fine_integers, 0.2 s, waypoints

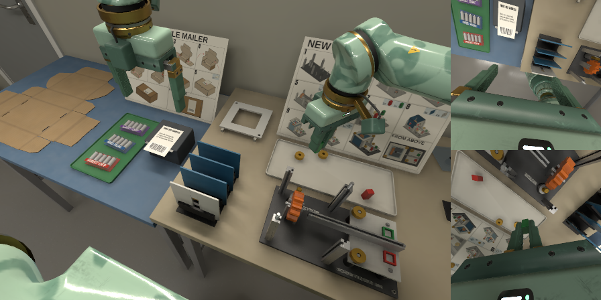R 517 -31 1017, 2 0 -100, -78 63 -1, 13. L 394 293 1134, 0 0 -100, 0 -100 0, 110. Base. Camera 133 30 1383, 59 26 -76, 39 -92 0
51670,-3130,101697,-13419,28246,-93,1277,39374,29304,113383,31406,20,-20,11000,0,0,0

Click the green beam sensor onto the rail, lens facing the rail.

50023,-6663,102566,-19132,24861,-42,19,39373,29304,113396,31418,16,6,11000,-1,-1,1
